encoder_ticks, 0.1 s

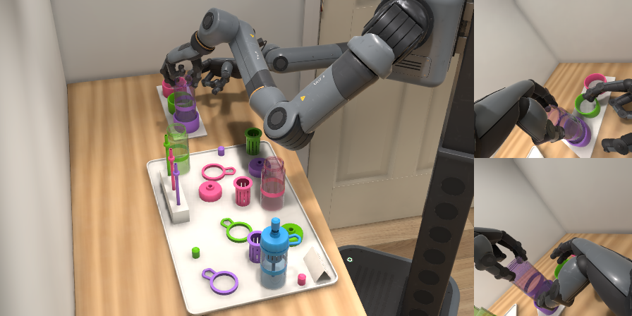R joints 7 10 -32 91 32 -13 61, 601 36 101, 24 94 -25, 97 -25 0, 75, tips 17 1 123, 28 93 125, 6 93 125, -13 40 67. L joints 33 31 -42 102 14 -82 56, 621 110 155, 1 2 -100, -100 -9 -1, 40, tips 17 -17 124, 26 -72 125, 6 -76 125, -14 -43 56. Torso joints 770. Camera -85 1511 1183, 28 -72 -64, -93 -37 0
2123,2161,1689,3079,2409,1898,2739,75,17,1,123,28,93,125,6,93,125,-13,40,67,2424,2397,1571,3206,2204,1114,2691,40,17,-17,124,26,-72,125,6,-76,125,-14,-43,56,770

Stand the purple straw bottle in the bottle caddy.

2123,2161,1689,3079,2409,1898,2739,76,17,1,123,28,92,125,6,93,125,-13,40,67,2420,2395,1568,3202,2199,1121,2693,25,18,-32,122,25,-66,124,6,-66,123,-13,-43,56,770
